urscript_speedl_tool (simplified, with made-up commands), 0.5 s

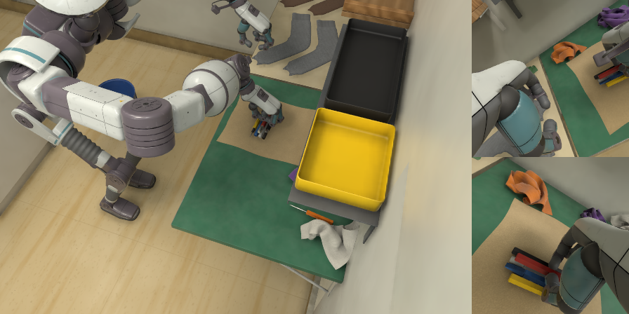R 95 1100 900, 0 100 1, 88 0 -47, 0, tips 24 43 133, 27 71 136, 9 55 85. L 60 961 1137, 0 100 -1, -94 1 33, 11, tips 24 -36 133, 26 -80 135, 9 -54 93. Base. Camera 1918, -1 83 56, 100 1 0

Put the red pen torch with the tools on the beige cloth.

right: speedl(in_tool([-0.001, -0.001, 0.003, 0.00, 0.00, 0.00]), a=5)
right: rq_move(254)
right: set_thumb([0.001, -0.004, 0.001])
right: set_index([-0.001, 0.004, 0.002])
right: set_middle([0.000, 0.000, 0.000])
left: speedl(in_tool([0.000, 0.000, 0.000, 0.00, 0.00, 0.00]), a=5)
left: rq_move(232)
left: set_thumb([0.000, 0.000, 0.000])
left: set_index([0.000, 0.000, 0.000])
left: set_middle([0.000, 0.000, 0.000])
set_base([0.000, 0.000, 0.000])
